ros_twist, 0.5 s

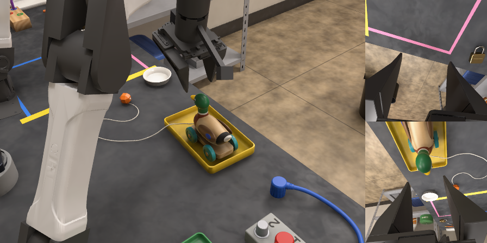R 421 -86 142, 2 27 -96, -100 -7 -4, 54. L 369 382 147, 4 -1 -100, -25 97 -2, 75. Camera 109 -657 578, 33 70 -64, 89 -46 -4

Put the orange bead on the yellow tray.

right_twist: {linear: {x: -0.114, y: 0.212, z: 0.020}, angular: {x: 0.05, y: -0.02, z: -0.08}}
right_gripper: {position: 0.054}
left_twist: {linear: {x: 0.000, y: 0.000, z: 0.000}, angular: {x: 0.00, y: 0.00, z: 0.00}}
left_gripper: {position: 0.075}
